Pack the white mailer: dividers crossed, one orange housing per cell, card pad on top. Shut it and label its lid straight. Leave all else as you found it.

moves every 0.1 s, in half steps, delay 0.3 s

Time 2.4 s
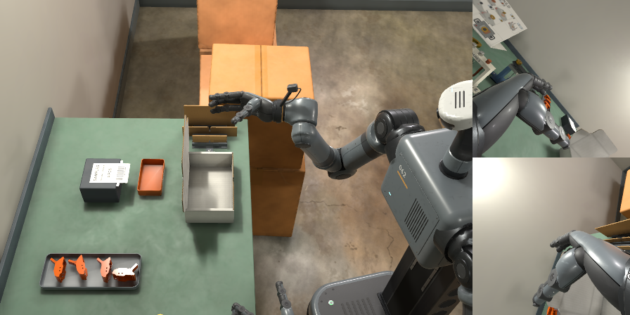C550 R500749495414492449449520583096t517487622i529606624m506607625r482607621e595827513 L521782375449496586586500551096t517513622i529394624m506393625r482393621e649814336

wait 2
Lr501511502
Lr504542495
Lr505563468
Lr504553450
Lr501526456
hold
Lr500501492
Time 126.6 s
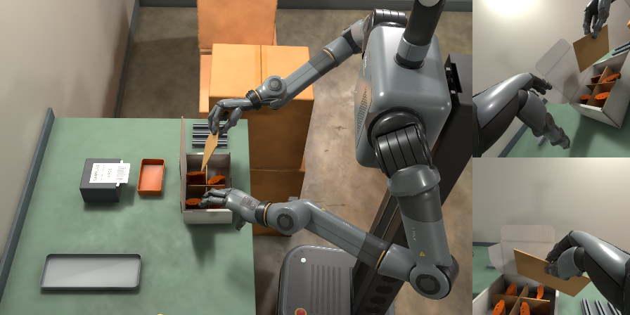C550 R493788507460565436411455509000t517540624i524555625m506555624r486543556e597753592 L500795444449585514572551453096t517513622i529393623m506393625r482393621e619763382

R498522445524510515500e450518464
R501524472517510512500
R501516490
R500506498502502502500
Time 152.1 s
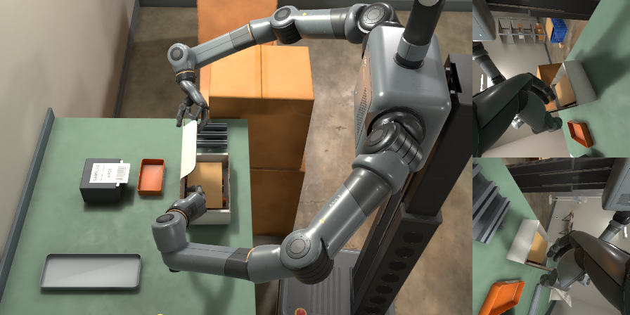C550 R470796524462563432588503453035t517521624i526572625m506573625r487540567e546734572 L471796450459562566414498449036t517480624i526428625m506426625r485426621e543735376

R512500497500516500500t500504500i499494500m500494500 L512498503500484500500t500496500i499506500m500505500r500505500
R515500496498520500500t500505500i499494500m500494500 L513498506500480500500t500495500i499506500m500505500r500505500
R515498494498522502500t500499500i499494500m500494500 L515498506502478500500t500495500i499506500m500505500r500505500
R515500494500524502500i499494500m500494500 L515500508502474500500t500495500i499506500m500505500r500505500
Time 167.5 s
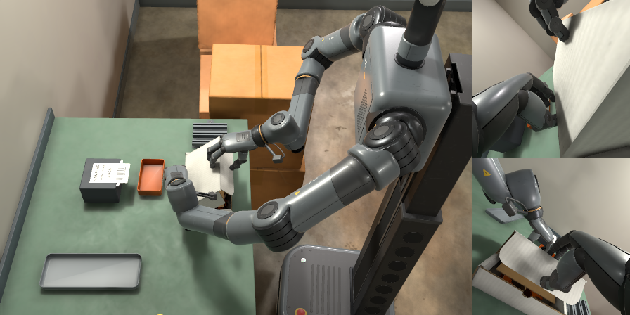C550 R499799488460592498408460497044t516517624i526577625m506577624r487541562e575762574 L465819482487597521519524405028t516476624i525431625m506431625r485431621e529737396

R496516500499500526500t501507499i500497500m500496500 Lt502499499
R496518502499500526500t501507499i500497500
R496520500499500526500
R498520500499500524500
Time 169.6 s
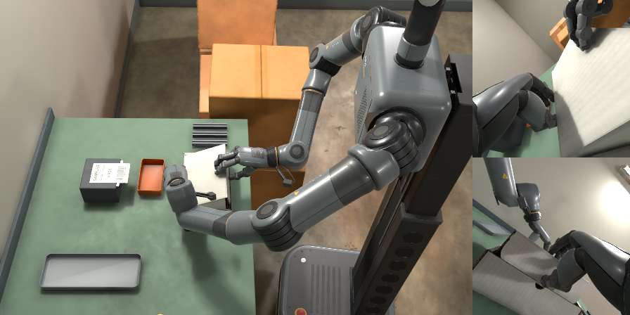C550 R501809488433574497426433497042t516519623i526577625m506577625r487541562e581767572 L464819481487597521518524405028t517476624i525431625m506431625r485431621e529737396

R500510502502500466500e490494501 L496482500t501494499i500503499m500501500
R500514502502500468500t499500500m500498500e486492500 L490464501t501488497i499507498m500503499
R500516500501500472500i500499500m500498500 L486450498498498500500t501483495i499510497m500505498
R502520500503500476500 L489442493498500498500t499503501i500499501m500501500
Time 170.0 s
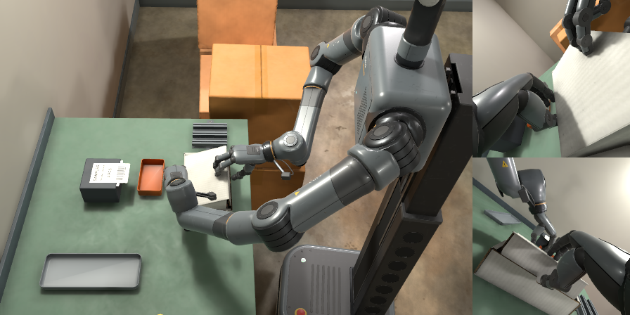C550 R503811488452588498412452497043t517519623i526578625m506579625r487541562e580766573 L464818481487597521518524405023t517473624i525433625m506433625r486433621e529736395

R502524500502500484500m500497500 L499430478499504492500t499508502
R502528500501500490500 L511420459500506486500
R502520500 L521418444504508484500
R502502500 L527424437510508483500
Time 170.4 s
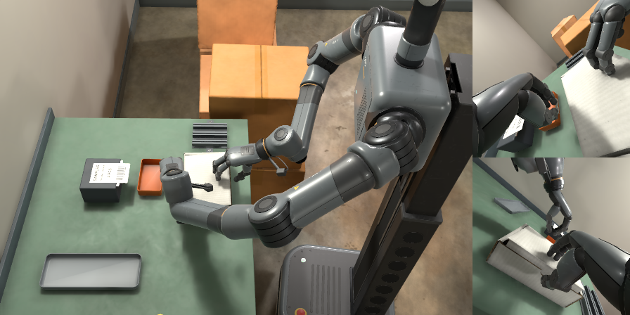C550 R503815488468595499406468496043t516518623i526577625m506578625r487541562e579765572 L463805479489597521518522404016t517468623i525436624m506435624r486434621e527726392

R502478500m500497500 L532434429518504484500
R500454500e491490509 L535440426526502487500
R498446500t501499500m500499500r500500502e489488511 L537450426531500490500
R496452502498500496500t501502500i500497500m500497500r500499504e489488509 L536458430533496492500
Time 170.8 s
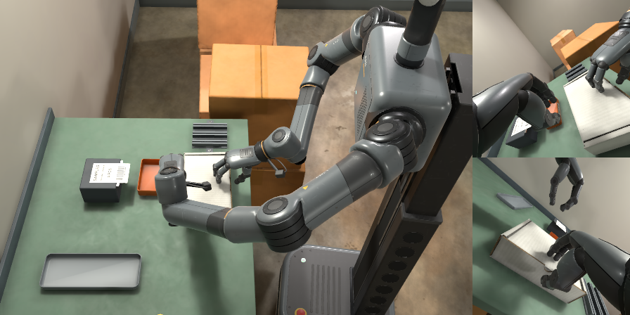C550 R504816488470595499405470496042t516518623i526577625m506576625r487541562e579766572 L469788466501596528516527405022t517472623i525434625m506434624r486434621e532716380

R485464510496502485500t501508500i499491500m500492500e485486508 L536466436535492496500
R471472521495502477500t501511500i499487500m500488500e479480512 L533470443536490498500
R459476527493500471500t500510500i499492500m500495500r500500501e470472515 L528478453534488500500
R450476532492498467500t500503500i499494500m500495500e464464516 L525482461532486502500
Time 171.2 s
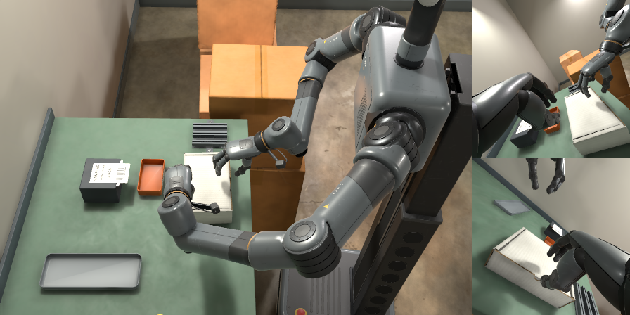C550 R503806489474597498403474497036t516520623i526574625m506572625r487540566e576763574 L477778452505587550521548415022t517472623i525434625m506434624r486434621e546716367

R445478538490496465500t500502500 L520486468532484502500
R445482542488494464500t500499500m500498500 L515490476532480504500
R446486546484490468500t501507498i500495498m500496498r500500499 L510496483530478505500
R450490551481488474500t501500500i500499500m500499500r500500501 L507500489526476503500
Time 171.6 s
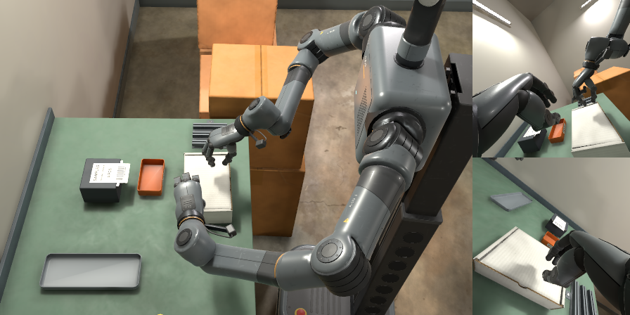C550 R493801496498600491400498496019t517529623i525564625m506564625r487540566e569755577 L482773443498572569528567431022t517472623i525434625m506434624r486434621e557717360

R455494559476486477500t500505499i500497499m500497499r500500499 L504504496526474503500
R462500564472484483500t500508498i500496499m500496499r500500497 L500508502524474505500
R468502571469484486500t499499501i500502500m500501500r500501500 L497514508520472504500
R471502573469486488500r500500501 L494516513518472502500
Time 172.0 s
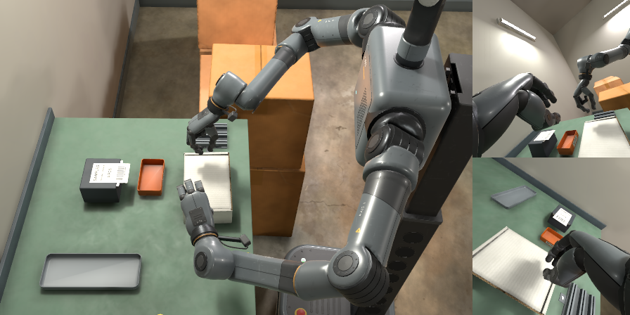C550 R483798506520596479403517486014t517531623i525561624m506562624r487540567e565747582 L483772441483556581536580452022t517472623i525434625m506434624r486434621e565721358

R471500579467488490500 L492516513514476502500
R473498577467488490500 L493512511510480501500
R478498564473490493500 L495508507
R485498547481494494500
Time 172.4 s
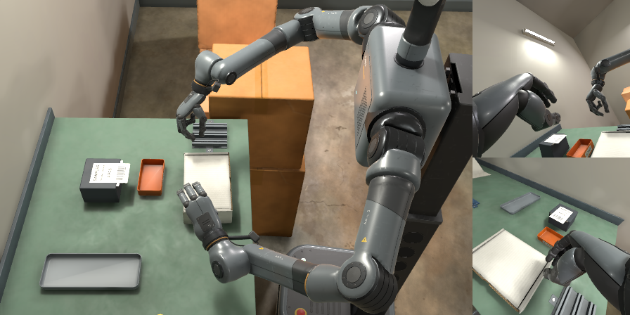C550 R477798522531586460407520471015t516531624i525563624m506562624r487540566e566742586 L481775443466544583542586471022t517472623i525434625m506434624r486434621e570730358

R493500523490496497500
hold
R500498498500500500500
hold
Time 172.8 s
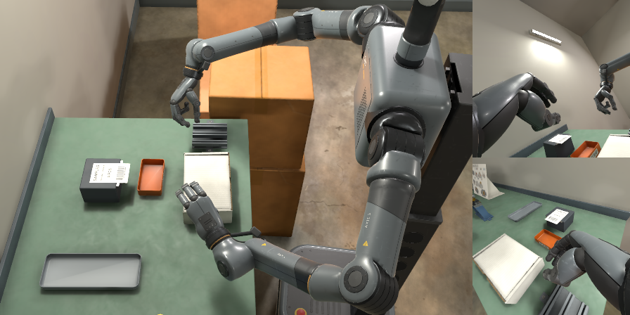C550 R473797532537577449409519463016t516531624i525563624m506563624r487540566e564742585 L480776444462543582543587475022t517472623i525434625m506434624r486434621e571733359

R500500500 L502500498500498500500
L503498494505494495500
L506494487511488489500
R502500500 L509490477518482486500
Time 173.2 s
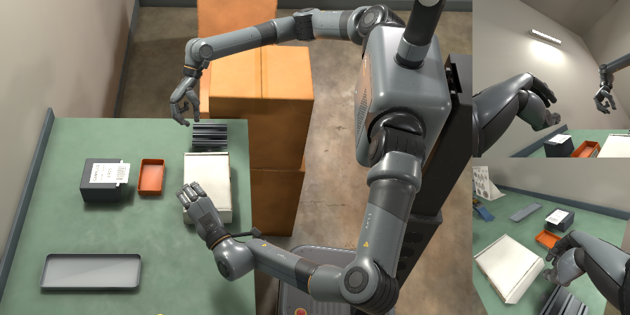C550 R473797532537577449409519463016t516531624i525563624m506563624r487540566e564742585 L480776444461543582544587475022t517472623i525434625m506434624r486434621e572732358

L513490473520478484500e531490490
L511490473520478484500
L505492474520476482500
L496498479520474482500
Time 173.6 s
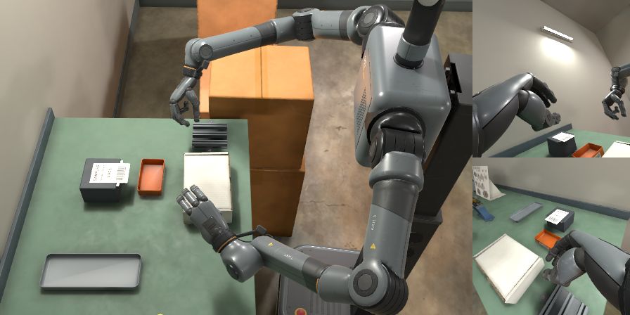C550 R473797532537577449409519463016t516531624i525563624m506563624r487540566e564742585 L482774440456538581554583491022t517472623i525434625m506434624r486434621e577731357

L489504487518474484500
L476516497514472485500
L460528514508470487500
L444542534499472490500e481576538
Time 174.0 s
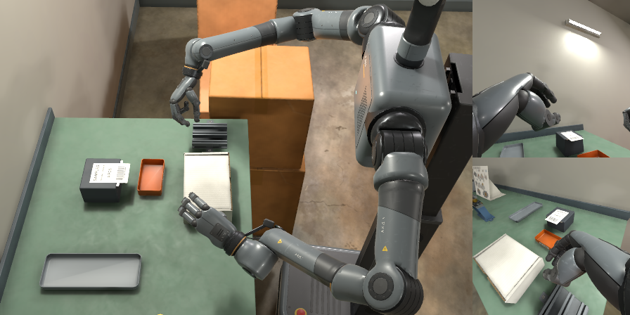C550 R473797532537577449409519463016t516531624i525563624m506563624r487540566e564742585 L481773435445532577564575514022t517472623i525434625m506434624r486434621e583733356

L434548551489478493500
L431550560482484496500
L434550565478488499500
L438548569474490501500
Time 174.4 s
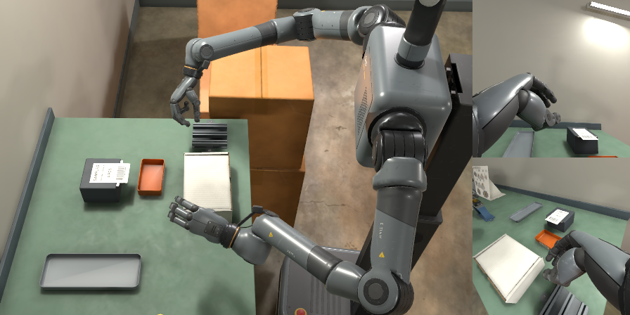C550 R473797532537577449409519463016t516531624i525563624m506563624r487540566e564743585 L470782441434536566566570528022t517472623i525434625m506434624r486434621e580748364

L440546570472490501500
L439546571470490499500
L441544574468490498500
L443542578468488498500
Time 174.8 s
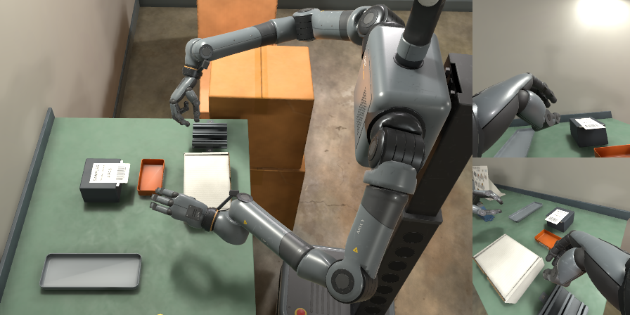C550 R473797532537577449409519463016t516531624i525563624m506563624r487540566e564742585 L455792456429546553563575520022t517472623i525434625m506434624r486434621e567760378

L444542580466486496500
L449538579466484496500
L453532575468482494500
L460528570471480493500
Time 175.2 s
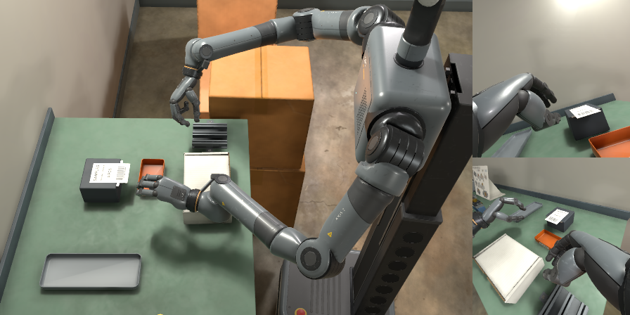C550 R473797532537577449409519463016t516531624i525563624m506563624r487540566e564742585 L442803472426558534563577508022t517472623i525434625m506434624r486434621e553764397

L466522565473478493500
L478516548479480493500
L486508531487486494500
L494504513492492497500
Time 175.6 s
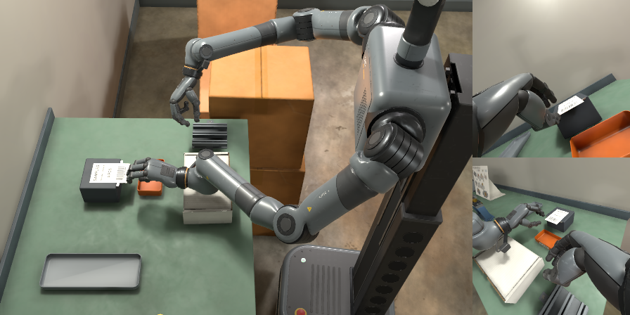C550 R473797532537577449409519463016t516531624i525563624m506563624r487540566e564742585 L433809487425566510566575501022t517472623i525434625m506434624r486434621e542763420

L498500504
L500500500500498500500
hold
L500500500
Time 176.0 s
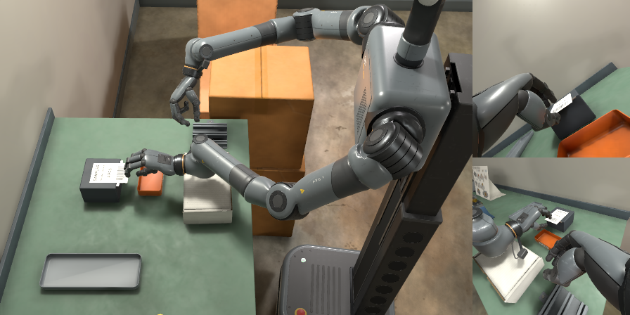C550 R473797532537577449409519463016t516531624i525563624m506563624r487540566e564742585 L431811492427568500568573500022t517472623i525434625m506434624r486434621e540761429

hold
L498500500
L490508499500500498500
L482514500
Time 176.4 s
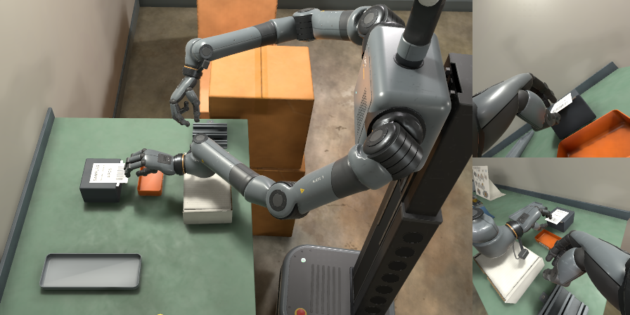C550 R473797532537577449409519463016t516531624i525563624m506563624r487540566e564742585 L431811492427568499568573501022t517472623i525434625m506434624r486434621e540761430

L475516503500500498500
L473512503498498498500t500498500i500504500m500502500r500503500
L474508501t500495500i499506500m500505500r500505500
L474504499r500505500
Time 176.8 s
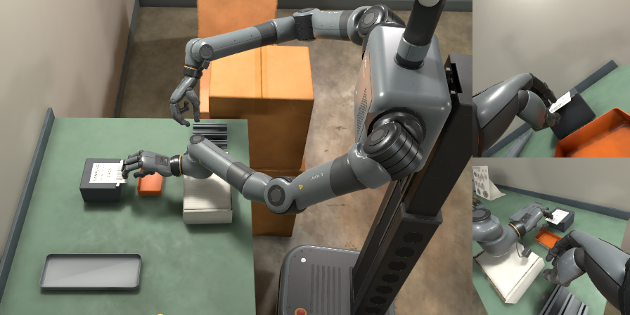C550 R473797532537577449409519463016t516531624i525563624m506563624r487540566e564742585 L428813492427569499569573501022t517472623i525434625m506434624r486434621e539759435

L484500500t500496500i499506499m500505500r500505500
Lt500497500i499506499m500505500r500505500
L502496498t500497500i499506500m500505500r500505500
L504494498t500496500i500499500m500501500r500505500
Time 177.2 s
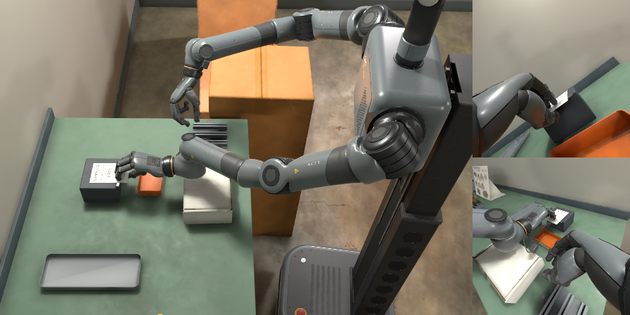C550 R473797532537577449409519463016t516531624i525563624m506563624r487540566e564742585 L423815492428569498569572501011t517468623i525440625m506439624r486439621e536753444

L504496498t500496500i500499500m500499500r500506500
L504496498t499496500m500498500
L504492498t499496500
L504492498t500495500r500501499
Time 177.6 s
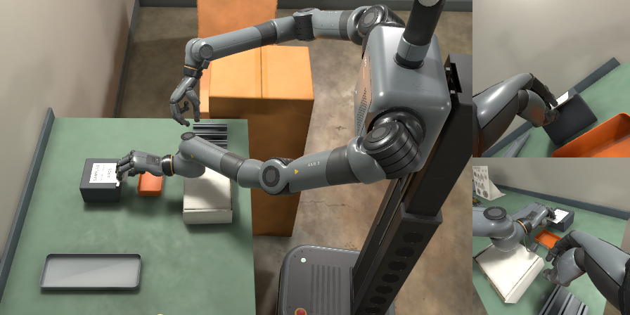C550 R473797532537577449409519463016t516531624i525563624m506563624r487540566e564742585 L423814492428569498569572501006t517464623i524442625m506442625r487445621e536755442

Lt500499500i500501500r500501499
Lt501496498i500504498m500502499r500502499
Lt501492497i499507498m500503499
L500496502t501489495i499508497m500504498e494494497
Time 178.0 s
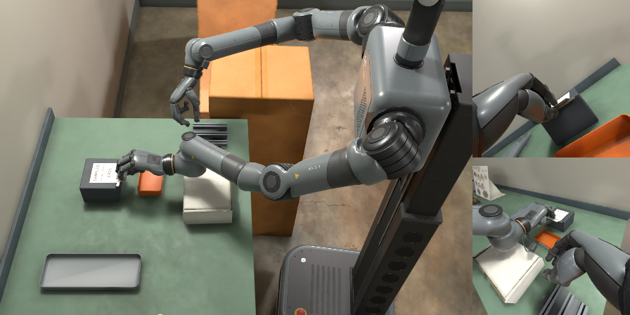C550 R473797532537577449409519463016t516531624i525563624m506563624r487540566e564742585 L424812492428569498569572501003t517460624i525442625m506441625r487447621e537756439

L502482502501500508500t501490496m500503499r500502499
L504466500500502520500
L508454501501502528500m500503499
L506444501500500532500t501494498
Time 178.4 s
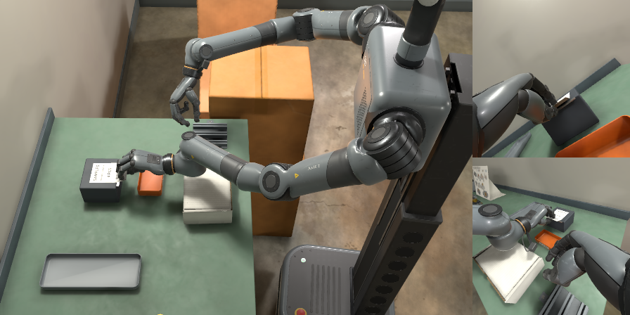C550 R473797532537577449409519463016t516531624i525563624m506563624r487540566e564742585 L423811492426567498567574501000t517457622i524444624m506443624r487448621e536755438

L504442500498500532500
L506448501499500530500
L518464500501496522500
L534482500503494512500
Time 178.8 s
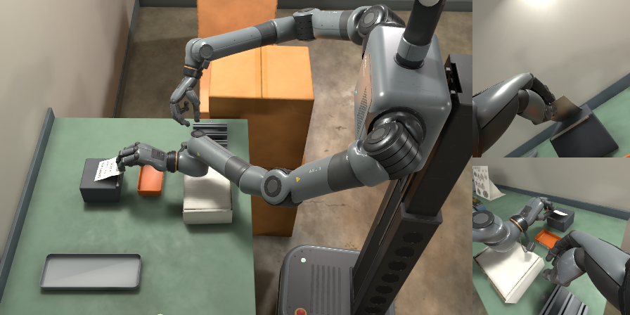C550 R473797532537577449409519463016t516531624i525563624m506563624r487540566e564742585 L424799492413550499550587500000t517457622i524445624m506443624r487449620e537757435

L564494499503494508500e524528463
L589500496503492506500e536536450
L605504496504492502500e546540451
L607502496506492501500e551538456
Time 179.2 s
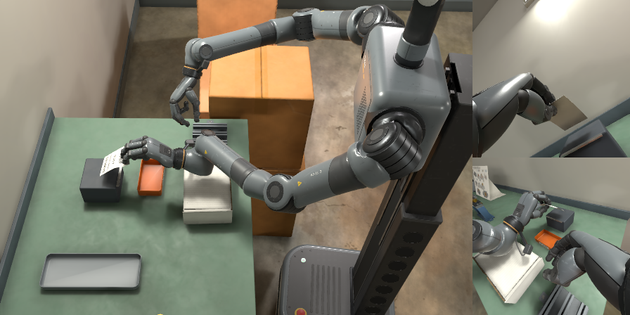C550 R473797532537577449409519463016t516531624i525563624m506563624r487540566e564742585 L432794492408539496539592503000t517457622i524445624m506443624r487449620e540761431

L607500496506494499500e553534460
L607498496504494496500e553530460
L605496494501498494500e551524456
L606496492497502492500e550518447
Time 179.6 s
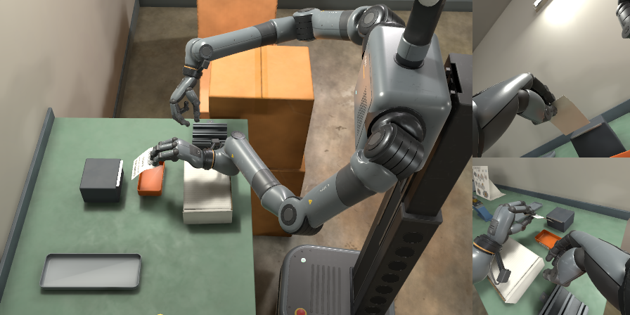C550 R473797532537577449409519463016t516531624i525563624m506563624r487540566e564742585 L455794491408539493539592509000t517457622i524445624m506443624r487449620e551770420

L606498490495506491500m500504498e548512447
L602502490493506491500e546508453
L584504492495506495500e536506464
L561506495494504497500e527504475
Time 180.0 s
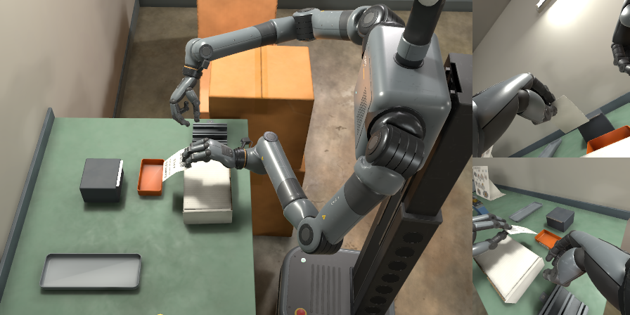C550 R473797532537577449409519463016t516531624i525563624m506563624r487540566e564742585 L479793489411544494544590507000t517457622i524445624m506443624r487449620e562774409

L532504500496502498500
L510502501
hold
hold
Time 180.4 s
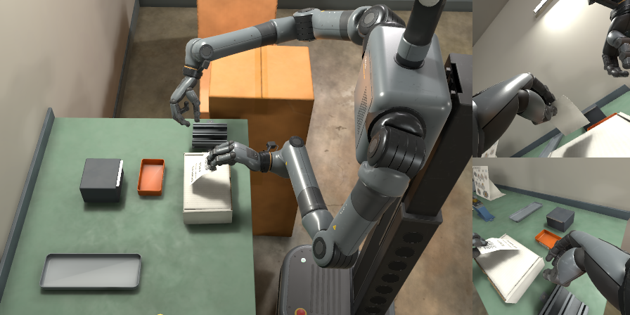C550 R473797532537577449409519463016t516531624i525563624m506563624r487540566e564742585 L493794488412547495547588502000t517457622i524445624m506443624r487449620e568775403

L494504499502498502500
L490510499504496502500
L490516499506496501500
R500500496 L490520499506496501500t501495499m500504498
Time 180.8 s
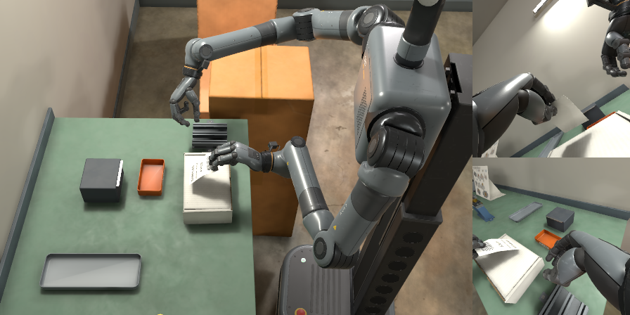C550 R473797532537577449409519463016t516531624i525563624m506563624r487540566e564742585 L492795488412547494547588503000t517457622i524445624m506443624r487449620e568775404

R505506474499500508500 L496520498
R510514449498500518500 L504518498
R514518431497500524500 L514520500
R517518419499498526500e522524499 L520524500
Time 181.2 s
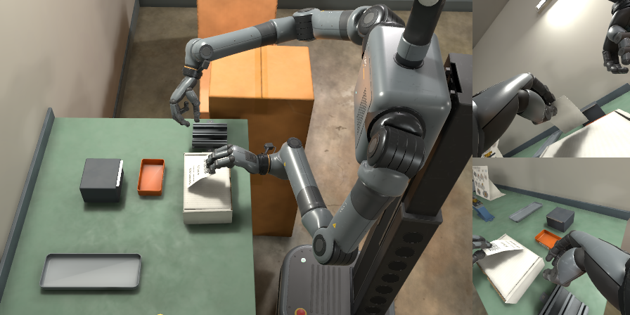C550 R473798530535578448409517463016t516531624i525563624m506563624r487540566e564743585 L490799488412546494546589507000t517457622i524445624m506443624r487449620e569776407

R518520415499498528500e521526494 L522526501
R516522415497500528500 L520528500
R516524417497500528500 L518532502
R515524419497500528500 L516532502
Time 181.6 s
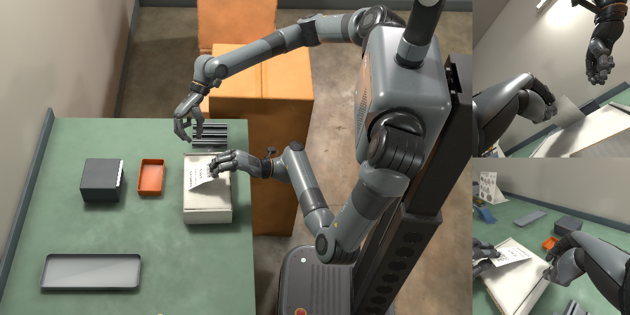C550 R476802513520583448408499462016t516531624i525563624m506563624r487540566e569749584 L494804488411546494546589507000t517457622i524445624m506443624r487449620e571777408

R513524419498500520500 L514530502
R511526425499500510500 L512528499e501502512
R506526446500500504500 L506518499
R501522470 Lt501496498i500505498
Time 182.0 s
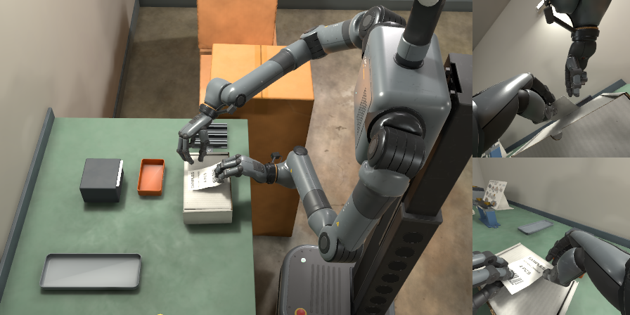C550 R478807495505584446410481462016t516531624i525563624m506563624r487540566e573758578 L497811488412546494546589507000t517457622i524445624m506443624r487449620e573778410

R499524488 Lt500499500i500502500m500501500
R500526498 Lt500501500i500499500m500499500r500499500
R502518502 Lt500501500i500498500m500498500r500498500
L498500500t500502500i500497500m500498500r500497500
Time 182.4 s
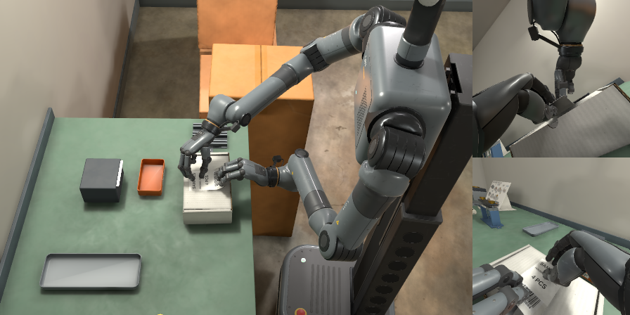C550 R479812487504584446410479462016t517531624i525563624m506563624r487540566e573762571 L498813488412546494546589507000t517457622i524445624m506444624r487449620e573778411

R500514500 L496496500t500502500i500497500m500497500r500497500
L498492500t500508500i500495500m500495500r499493500
Rt498497500m500500501 L498492500t500510500r499491501
L500492500t501510501m500498501
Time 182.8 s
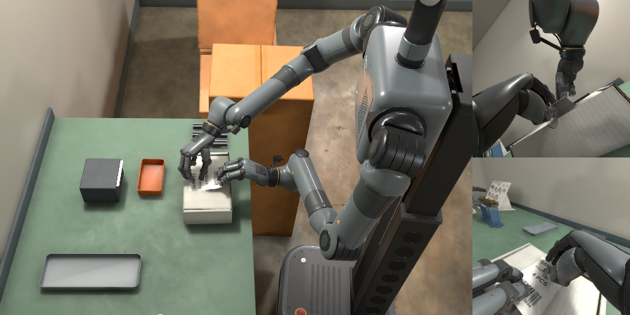C550 R479813487503584446410479462015t518532623i525563624m506563624r487540566e572762571 L498812488412546494546589507002t516460623i525442624m506441624r487446620e573778410

Lt501508501i500498501m500499501
Rt497498501 Lr500498500
Rt498498501
Rt499503500i500498500m500499500r500500499
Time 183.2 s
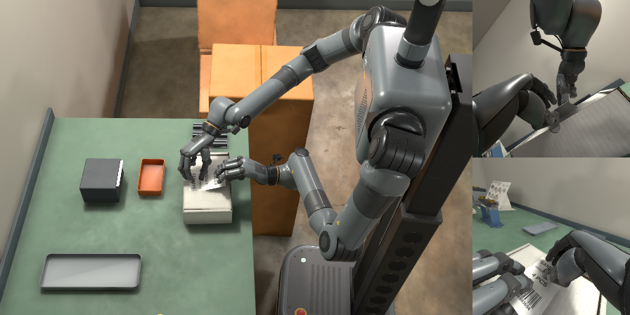C550 R479813487503584446410479462016t518531623i525563624m506562624r487540566e572762571 L498811488412546494546589507017t517471624i525438624m506437624r486438621e573778410

Rt500506498i500496499m500497499r500500497 L502500502t500499500
Rt499505498i500497499m500498499 L512500501
Rt499502500i500499500m500499500r500500497 L524500501t500498500
Rt499495502i500503501m500504503r500500503 L532498502t500497499
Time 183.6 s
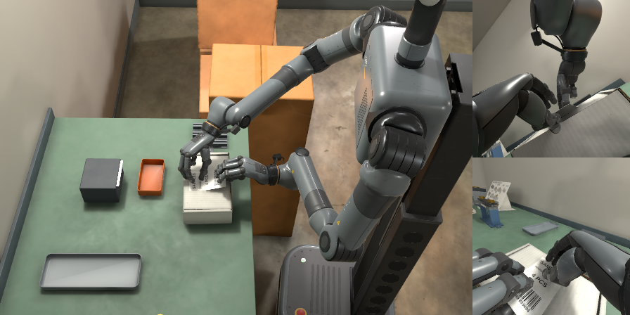C550 R479813487503584446410479462012t518533623i525562624m506562624r487540565e572763571 L498811488411546494546589507020t517474624i525437625m506437625r486437621e573778410

Rt499494502m500507504 L534498504t500497499
Rt498493501 L532498502t500497499
Rt497494501m500507503 L530498501
Rt496496500 L522498503t499497499
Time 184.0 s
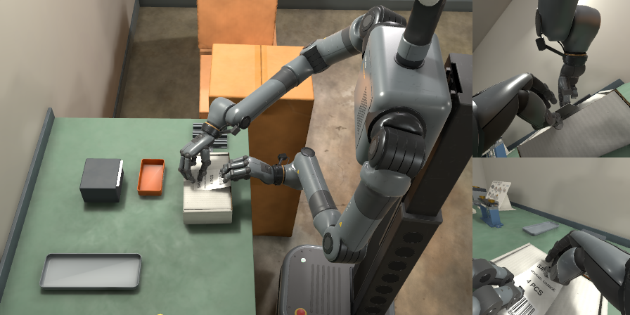C550 R479813487503584446410479462011t519534623i525562625m506559623r487540566e572763571 L504811488411546494546589507018t517471624i525437625m506437625r486437621e576778409

Rt495498500m500506503
Rt494499500
Rt494499500 L500500500500498500500t500500501
Rt494498500
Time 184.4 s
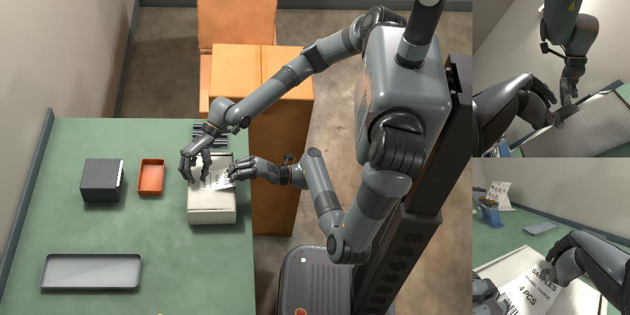C550 R479813487503584446410479462017t520529624i525563625m506563624r487540567e572763571 L508810488411546494546589507016t517469623i525437625m506437625r486437621e578779409

hold
hold
Rt494498501 L496502500
L494504499e490498499
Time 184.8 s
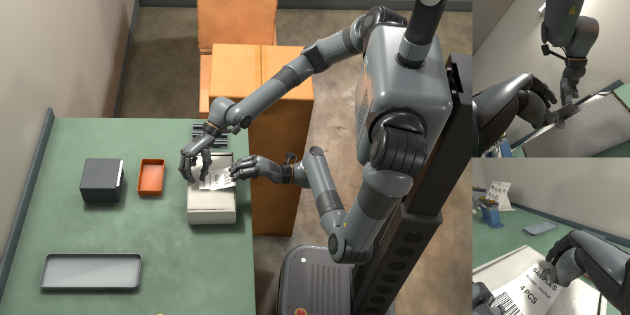C550 R479813487503584446410479462016t518531623i525563625m506564625r487540567e573763571 L509810488411546493545589508016t516469624i525437625m506437625r486437621e578779409

L492504501
Rt494497500m500502500
hold
Rt494496500m500501500
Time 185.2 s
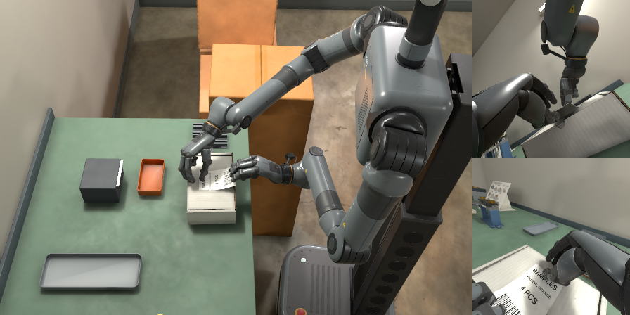C550 R479813487503584446410479462016t517531624i525563625m506565626r487540567e572763571 L508810488411546493545589508016t517469624i525437625m506437625r486437621e577779409

Rm500499500
R498512504t493496500m500497499
R498504504
R498496504m500497499
R499490506
R505488505t498497500 L498500500
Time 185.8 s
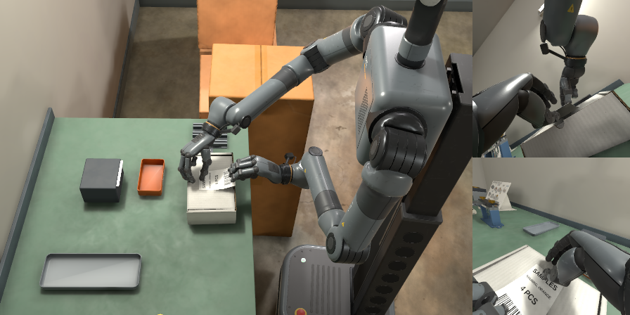C550 R479813487504584446410479462017t517531624i525563625m506565625r487540567e572763571 L508811488411546493545589508016t517469624i525437625m506437625r486437621e577779409

R518490502500500502500t503501500 L494498499
R526494501t505502500 L490498499
R528498501502500502500t505503500 L486500496
R522500503502500502500 L486502498
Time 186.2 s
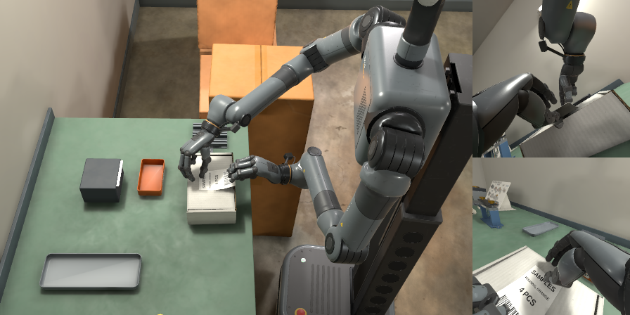C550 R480811487504584446410479462019t511527624i525563625m506563625r487540567e574763572 L507811488412546493546589508016t517469624i525437625m506437625r486437621e576779409

R510500501 L486500498
R502500500 L488500499
L490500499
hold
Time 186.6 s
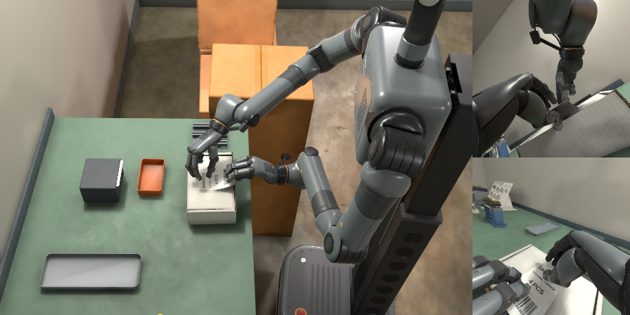C550 R485810488502585447410478462017t516530624i525563625m506563625r487540567e579764574 L504811488412546493546589508016t517469624i525437625m506437625r486437621e575778409

hold
L500500500
hold
hold
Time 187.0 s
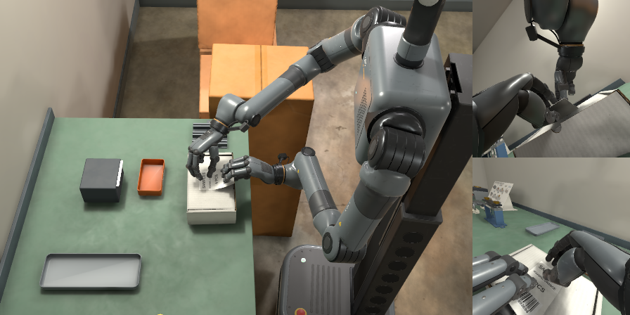C550 R485810488502585447410478462016t516530624i525563625m506563625r487540567e579764574 L503811488412546493546589508016t517469624i525437625m506437625r486437621e575778409

hold
hold
L504498500
hold
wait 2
